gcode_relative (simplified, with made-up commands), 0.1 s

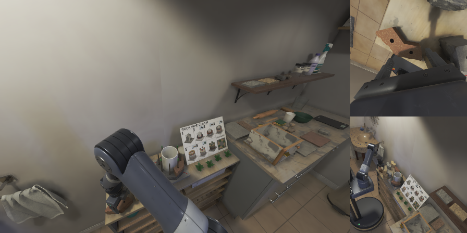R 414 268 66, 1 0 -100, 77 -64 0, 88. Base. Camera 23 119 829, 77 -34 -54, -40 -92 0

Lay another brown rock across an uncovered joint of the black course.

G91 G1 X0.0 Y0.0 Z-4.3
